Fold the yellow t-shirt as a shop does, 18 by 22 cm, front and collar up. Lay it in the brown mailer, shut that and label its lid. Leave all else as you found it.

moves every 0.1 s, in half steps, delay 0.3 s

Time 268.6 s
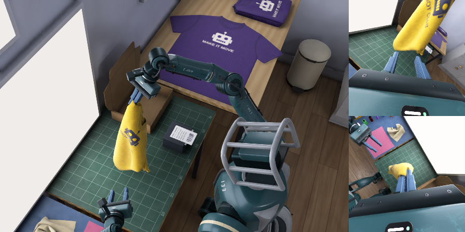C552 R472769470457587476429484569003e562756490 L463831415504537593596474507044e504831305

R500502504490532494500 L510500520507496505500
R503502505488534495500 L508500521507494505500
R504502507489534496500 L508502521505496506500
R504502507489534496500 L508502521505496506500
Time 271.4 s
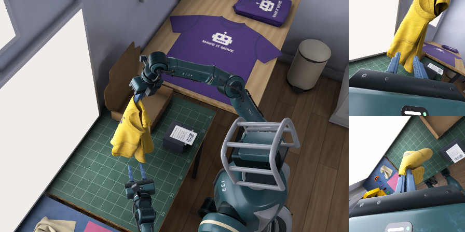C552 R476773479466594501579528555003e562754486 L476832444477502597597497523035e502853320

R501502502496516497500 L504500507504498503500
R501502502497512499500 L504500507
R503500501497510499500 L503502505501498502500
R501500502497508499500 L503502505501498502500
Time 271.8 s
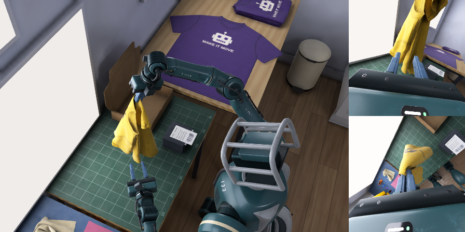C552 R477774480469595501587528541003e561755485 L477832446476499597597499524035e503858323

hold
hold
hold
hold
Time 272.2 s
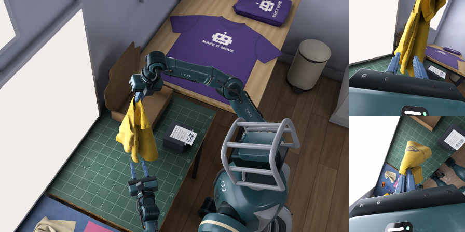C552 R477774480470595502590528534003e561755485 L478833448475497597597500525035e504861325

hold
hold
hold
hold
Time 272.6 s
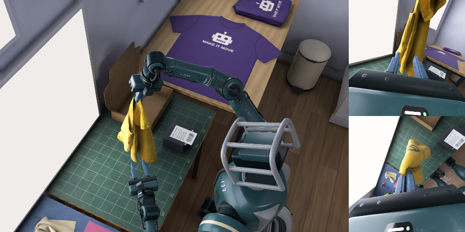C552 R477774480470595502590528534003e561755485 L478833448475497597597500525035e504862326

hold
hold
hold
hold
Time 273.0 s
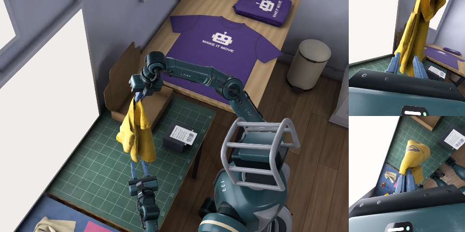C552 R477774480470595502590528534003e561755485 L478833448475497597597500525035e504862326

hold
hold
hold
hold
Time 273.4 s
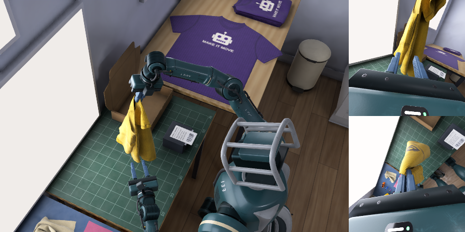C552 R477774480470595502590528534003e561755485 L478833448475497597597500525035e504862326

hold
hold
hold
hold
